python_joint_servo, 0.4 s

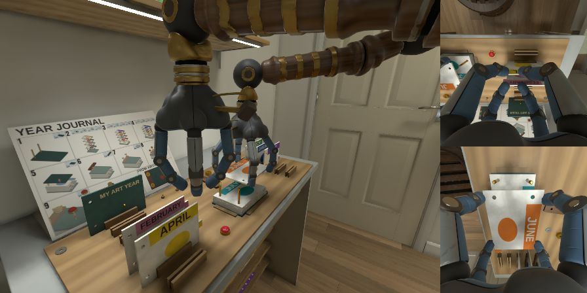R joints 2 11 -35 73 6 -82 77, 554 -11 908, 1 0 -100, 71 -70 1, 149, tips 0 -85 179, 83 1 179, 2 84 179, -81 -2 179. L joints -12 -5 12 100 1 -96 -45, 506 252 987, 0 0 -100, -71 70 0, 33, tips 0 27 179, 27 0 179, 0 -26 179, -27 0 179. Torso joints 742. Base. Camera 249 504 1168, 59 -75 -30, -79 -61 -1
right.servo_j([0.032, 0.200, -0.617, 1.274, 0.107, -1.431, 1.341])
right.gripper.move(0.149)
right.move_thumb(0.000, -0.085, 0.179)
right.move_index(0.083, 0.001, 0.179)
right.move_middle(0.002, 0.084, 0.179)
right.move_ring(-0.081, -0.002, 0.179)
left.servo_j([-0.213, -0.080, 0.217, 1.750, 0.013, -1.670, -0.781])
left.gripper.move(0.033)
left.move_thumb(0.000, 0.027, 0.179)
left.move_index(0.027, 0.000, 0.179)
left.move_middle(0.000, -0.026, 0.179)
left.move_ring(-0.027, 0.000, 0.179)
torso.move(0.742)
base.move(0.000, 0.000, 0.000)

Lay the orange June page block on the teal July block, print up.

right.servo_j([0.029, 0.205, -0.615, 1.267, 0.116, -1.436, 1.345])
right.gripper.move(0.133)
right.move_thumb(0.001, -0.078, 0.180)
right.move_index(0.071, -0.007, 0.179)
right.move_middle(-0.007, 0.074, 0.179)
right.move_ring(-0.071, 0.007, 0.179)
left.servo_j([-0.213, -0.078, 0.218, 1.747, 0.014, -1.671, -0.791])
left.move_thumb(0.000, 0.027, 0.178)
left.move_ring(-0.026, 0.000, 0.179)
